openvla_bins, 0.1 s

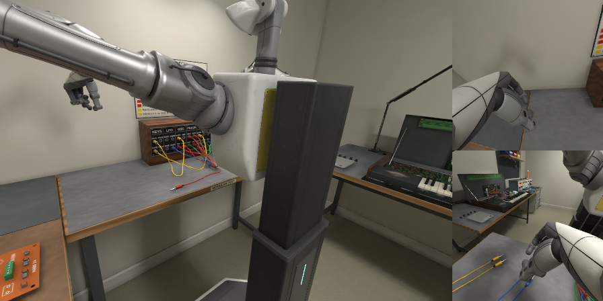R 51 -167 1227, 31 72 62, 71 26 -66, 4, tips 17 36 122, 18 66 123, 7 47 80, -11 43 71. L -470 -144 709, 4 84 54, 93 17 -33, 5, tips 17 -35 122, 18 -66 124, 7 -47 80, -11 -43 71. Base. Camera 451, 6 -95 -32

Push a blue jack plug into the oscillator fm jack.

128 132 131 127 150 136 11 128 128 128 128 128 128 128 128 128 128 128 128 128 128 128 128 128 128 12 128 128 128 128 128 128 128 128 128 128 128 128 128 128 128
